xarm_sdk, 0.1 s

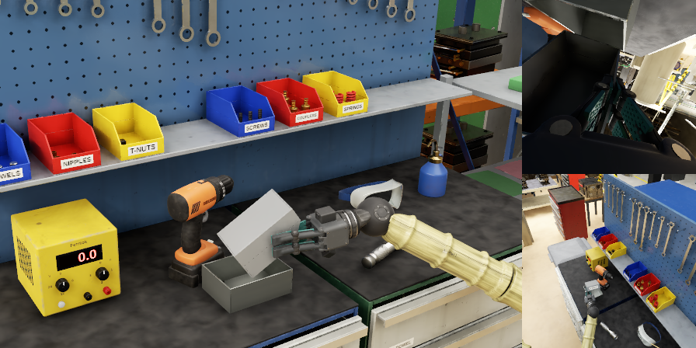R 609 -563 137, 83 55 -11, -55 83 -3, 3. Camera 383 798 877, 18 -90 -39, -98 -20 2
arm.set_servo_cartesian([608.9, -563.4, 137.1, -166.9, 83.6, -133.3])
arm.set_gripper_position(20)

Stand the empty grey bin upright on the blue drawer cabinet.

arm.set_servo_cartesian([606.5, -556.2, 144.5, -148.7, 77.5, -114.1])
arm.set_gripper_position(4)
